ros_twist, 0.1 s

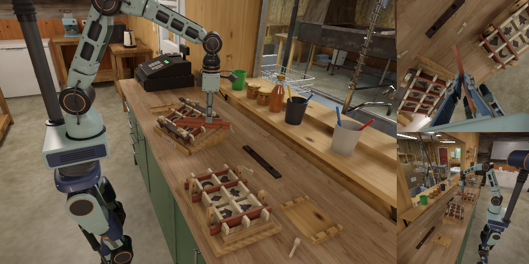R 484 -188 230, 0 1 -100, -43 -90 -1, 9. Base. Camera 88 -966 650, 36 79 -49, 92 -40 2

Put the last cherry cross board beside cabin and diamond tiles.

twist: {linear: {x: -0.023, y: -0.280, z: 0.002}, angular: {x: -0.03, y: -0.02, z: 0.42}}
gripper: {position: 0.000}
cmd_vel: {linear: {x: 0.000, y: 0.000}, angular: {z: 0.00}}
